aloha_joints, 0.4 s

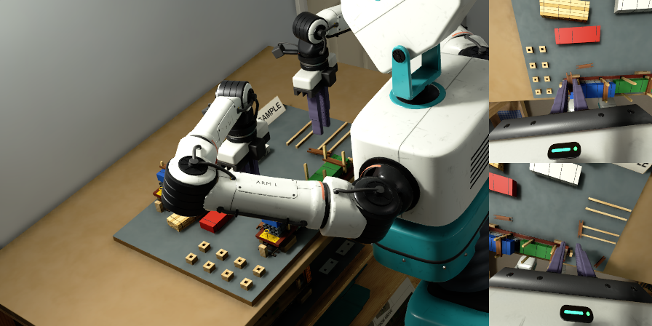R joints 100 43 -86 113 -79 97 68, 400 -165 134, 0 0 -100, 4 -100 0, 25. L joints 114 37 -102 113 -72 85 -106, 398 133 136, 1 0 -100, 3 -100 0, 12. Torso joints 343. Base. Camera -486 1152 1203, 53 -61 -58, -81 -56 -15
[1.998, 0.648, -1.784, 1.965, -1.250, 1.490, -1.844, 0.09, 1.747, 0.758, -1.499, 1.978, -1.371, 1.693, 1.193, 0.19, 0.343, 0.000, 0.000, 0.000]

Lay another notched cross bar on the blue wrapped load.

[2.011, 0.623, -1.744, 2.080, -1.218, 1.476, -1.794, 0.00, 1.646, 0.804, -1.581, 1.902, -1.509, 1.592, 0.991, 0.19, 0.343, 0.000, 0.000, 0.000]
